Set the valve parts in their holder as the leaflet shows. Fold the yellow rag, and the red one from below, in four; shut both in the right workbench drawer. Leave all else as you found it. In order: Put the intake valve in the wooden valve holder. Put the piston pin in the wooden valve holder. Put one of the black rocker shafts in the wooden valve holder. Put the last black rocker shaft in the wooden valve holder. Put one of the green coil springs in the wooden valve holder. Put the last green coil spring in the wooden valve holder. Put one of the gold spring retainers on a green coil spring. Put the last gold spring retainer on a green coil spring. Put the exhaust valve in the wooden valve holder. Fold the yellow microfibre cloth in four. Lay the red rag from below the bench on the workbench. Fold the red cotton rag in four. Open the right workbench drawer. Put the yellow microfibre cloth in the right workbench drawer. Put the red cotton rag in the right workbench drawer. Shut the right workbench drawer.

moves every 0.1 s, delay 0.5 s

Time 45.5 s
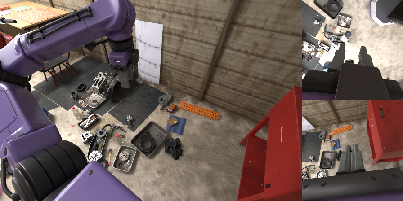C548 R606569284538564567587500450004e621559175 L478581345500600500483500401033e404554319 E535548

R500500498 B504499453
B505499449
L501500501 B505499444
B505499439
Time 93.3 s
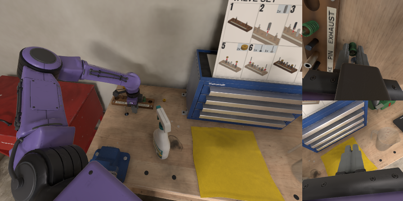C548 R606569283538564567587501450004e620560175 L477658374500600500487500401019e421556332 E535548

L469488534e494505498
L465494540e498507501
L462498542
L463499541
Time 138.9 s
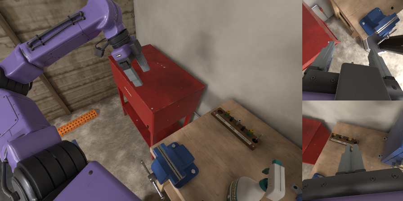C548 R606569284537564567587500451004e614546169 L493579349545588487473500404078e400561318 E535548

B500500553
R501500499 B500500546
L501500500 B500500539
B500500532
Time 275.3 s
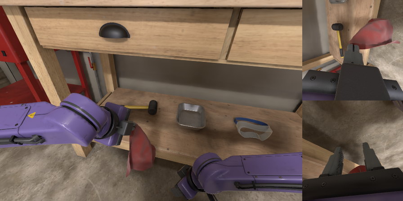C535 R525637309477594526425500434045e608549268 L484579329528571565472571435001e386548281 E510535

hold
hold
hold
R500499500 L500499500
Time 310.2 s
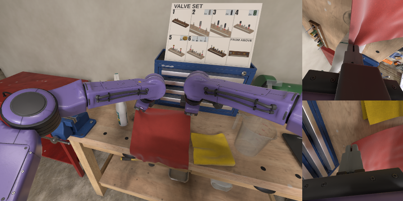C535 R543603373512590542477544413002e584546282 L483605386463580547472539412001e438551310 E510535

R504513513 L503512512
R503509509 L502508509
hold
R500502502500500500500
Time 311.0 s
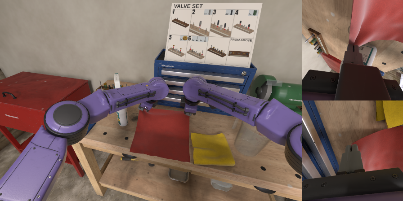C535 R546615385511591540476541412002e577556288 L486615397462581544474537411001e449561312 E510535

R499498496501500500500 L500499496
R498497491502500500500 L499498491502501500500
R497494484504499499500e518486490 L497496484504502500500e477489499
R496493477505499499500 L496495478505503500500
R495492474507500498500 L496495475506503499500
R494494472507500499500 L495496473506503499500
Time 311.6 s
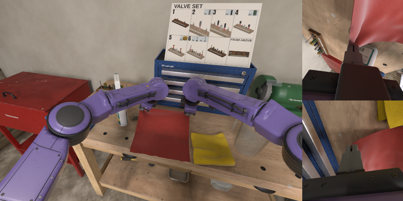C535 R547615386511591540476541412002e577556288 L486615398462581545474537411001e449561313 E510535

R495496472507501498500 L495497473506503498500
R495498472507502498500 L495498473506503497500
R495500472508502498500e510482485 L495500474506503496500e472490493
R495501472508502498500e508483486 L496501474506504496500e472493493
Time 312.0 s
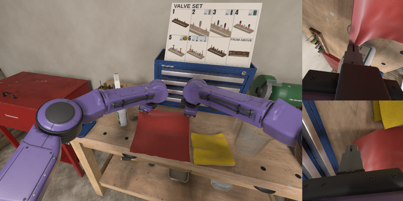C535 R546613381512589543477545414002e581552286 L485614394463579548472540413001e443558312 E510535

R496503473508502498500e505485488 L496503475506504495500
R496505473507503497500e501485490 L496504475506504494500
R496507474507503497500 L496507475506504493500
R496508474507504497500 L496509476506504492500
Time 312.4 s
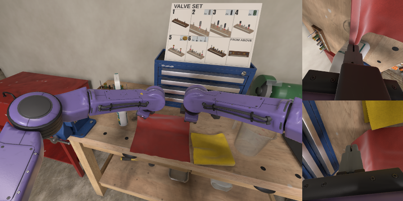C535 R544612371514584552477554419002e587542279 L484613384467576556470548418001e431551309 E510535

R496511475507503497500 L496510476506504491500
R496512475507503498500 L497511477506505491500
R496514476506503498500 L497513477506505490500
R496515476505504498500 L497514478505505490500e474512493
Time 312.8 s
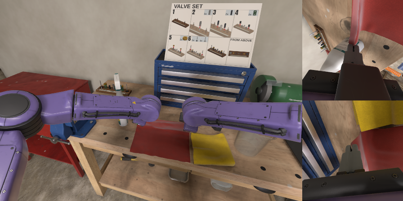C535 R542613362518579559476561425002e588538275 L482614376475573563469556423001e422550307 E510535

R497517477505504498500 L497516478504504490500e475514493
R496517478505503497500 L498517479504504490500e476516494
R497519479505503498500 L498518480504504490500
R497520480505503498500e485502508 L498518481504504490500
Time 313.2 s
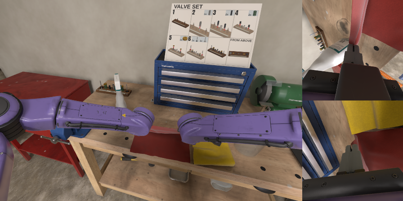C535 R541616355522574564476567430002e587535274 L481617369484571569471563428001e415550305 E510535

R497521481504503498500e485505509 L498520481503504489500
R497521482503503498500 L498521482502503489500
R498520484503503498500 L498519485501502489500
R498518486 L499517487501502491500
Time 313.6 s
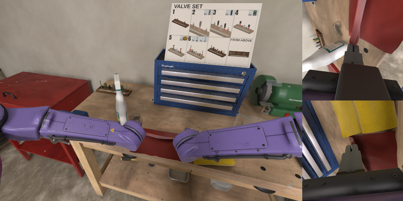C535 R540621347526569567475572435002e583533274 L480622361495568573475570433001e407554303 E510535

R499515489502502499500 L499513490501501493500
R499511492 L500510493501501495500
R500506496501501500500 L500506496
hold
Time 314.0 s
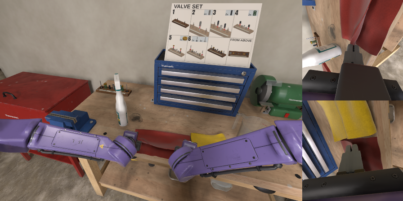C535 R539628341530566569474576440002e578534276 L480628355506565575481575437001e400559300 E510535

hold
hold
R500498500 L500498500
R500497499 L499496500
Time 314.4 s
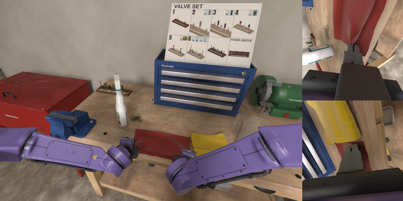C535 R539633337532563570474577442002e573535279 L479633351514563576487577438001e396564299 E510535

R500494498 L499494499
R500493497 L499493499501500499500
R500494497 L499494498
R499497497500501500500 L498496497
R499501496 L498500496
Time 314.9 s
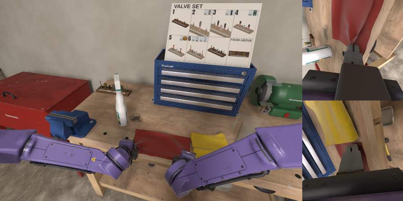C535 R539634337532563570474577443002e573535279 L479634351514563576488577438001e396564298 E510535

R499504496 L498503495
R499505495 L498505496
R499505496 L498505496
R499504497 L499505497
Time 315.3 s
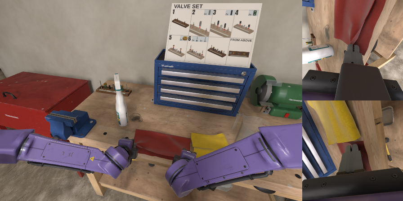C535 R539632336532563570474577443002e573534277 L479632351515563576488578438001e394564297 E510535

R499503498 L499504497
hold
R500501499
hold
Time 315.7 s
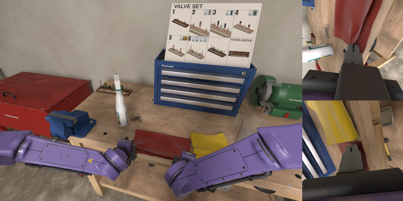C535 R538633334533563570473577443002e572534278 L478633349515563576488578438001e394564297 E510535

hold
hold
R500499500501500500516 L500498500499500500516
R500497500 L501497500
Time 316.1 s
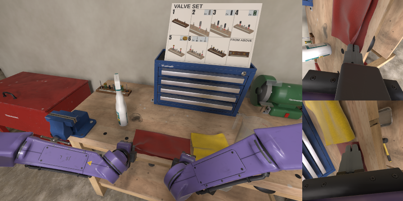C535 R538634334533563570473577443002e571534278 L478634349515563576488578438001e394565297 E510535

hold
R500498499 L500498499500500501500
R500498494e502499499 L496498495497500501500
R499498488e502497498 L492498491494500502500
R499496480e500494495 L484497486490500502500
R499495474e498491493 L477495484488500503500
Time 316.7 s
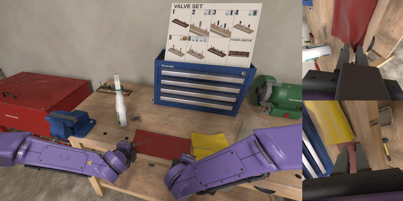C535 R538633334533563571473578443018e571534278 L478633349515563576488577438017e394564297 E510535

R502493472e499489490 L470490487485500503500
R504493473e501489490 L468486490484500503500
R506494479 L472484495484500503500
R506496485 L479485498486500502500
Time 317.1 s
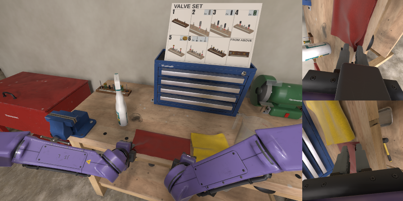C535 R538633332533563571473578443018e571534277 L477633347514565574487576436017e393564296 E510535

R505498491 L487489500491500502500
L494494501495500501500
hold
hold
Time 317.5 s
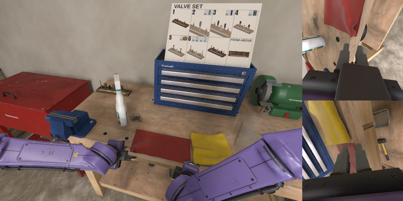C535 R538631324533563571473578443018e571530275 L468630343512576563485565425017e385563287 E510535

hold
B500500499
B498500492
B495500479
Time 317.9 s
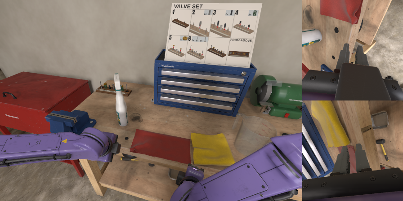C535 R540630320533563571473578443018e572529273 L463627342511584554484555418017e381562282 E510535

B491500463
R502499499 L502499499 B487501449
B484501439
R502499499 L502499499 B483501432
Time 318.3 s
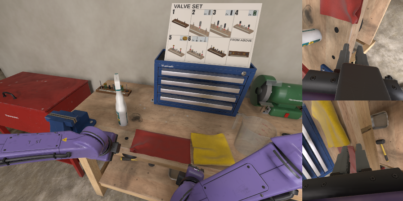C535 R540630320533563571473578443018e572528273 L463626342510584553484554417017e381562282 E510535

R501500499 B482501429
B482501426
B482501429
B484501435
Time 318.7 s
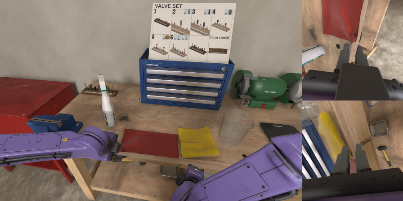C535 R540630320533563571473578443018e572528273 L463626342510584553484554417017e381562282 E510535

B487501446
B490500458
B494500473
R498500501 L498501501 B497500487
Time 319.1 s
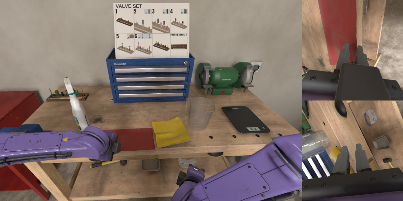C535 R540630320533563571473578443018e572528273 L463626343510584553484554417017e381562282 E510535

R498500501 L498500500
hold
hold
L500500500
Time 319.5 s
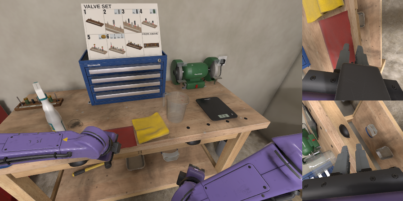C535 R540630320533563571473578443018e572528273 L463626343510584553484554418017e381562283 E510535

hold
hold
hold
R502503504502499500500 L499499501499497499500
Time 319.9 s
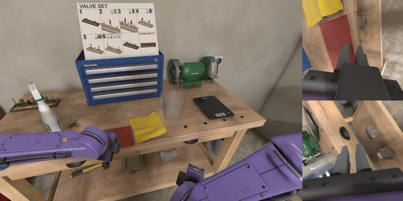C535 R540630320533563571473578443018e572528273 L463626342510584553484554418017e381562282 E510535

R504506508503498499504 L497499502498493498504
R507511514506497499500 L495498503497487497500
R509514519507496498505 L493497504496483496503
R509516522509495498500 L492497504496481495500
R510517523510495498500 L492497505495480495503
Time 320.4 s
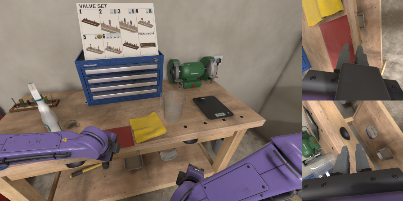C535 R540630320533563571473578443018e572529273 L463626342510584553484554417017e381562282 E510535

R510517523510495498500 L492497505495480495500
R510517523510495498505e497523516 L492496505495479495500
R510517523509495498500 L492496505495479495500
R510517523509494498503 L492497504495479495505
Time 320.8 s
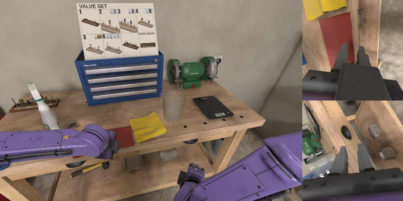C535 R542634324531558575476582448025e570532277 L461626343506586551498552414024e382560283 E510535

R510517523510494498500 L492497504495479495500
R510518522510494498500 L492497504495480495503
R510518522510495498500 L492496504495480495500e504495503
R511517522509495498505 L492497504495480495500e505496504
